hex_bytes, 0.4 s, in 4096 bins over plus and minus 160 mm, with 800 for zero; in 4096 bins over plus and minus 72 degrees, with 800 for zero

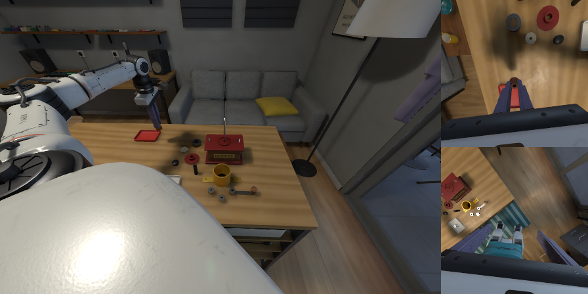R 247 73 92, 0 100 0, 68 0 -73, 128. L -304 390 602, -4 99 9, -2 9 -100, 17. Base. Head 47 42. Camera 508, 0 67 74, 100 0 0

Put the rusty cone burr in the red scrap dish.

80080080080080080000041570AAA08227F7801FFF800800800800800
